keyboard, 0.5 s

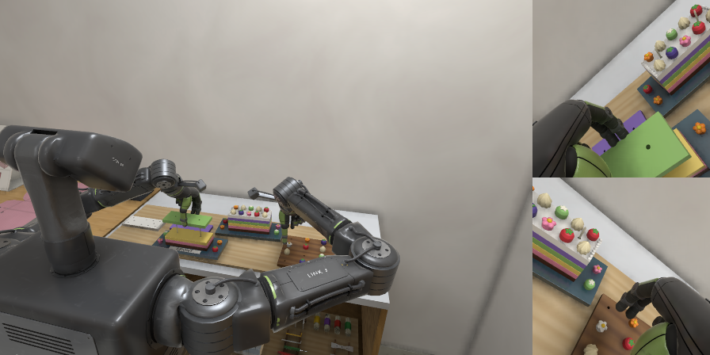R 72 583 862, 0 100 0, 24 0 97, 69, tips 15 4 125, 24 89 125, 6 89 126, -10 40 66, -21 39 60. L -242 555 902, -4 100 1, -27 -1 -96, 52, tips 15 -12 125, 24 -80 125, 7 -79 125, -10 -43 56, -22 -42 51. Base. Camera 1536, 0 42 91, 100 -1 0

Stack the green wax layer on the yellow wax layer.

R> x1 L> f3 x14
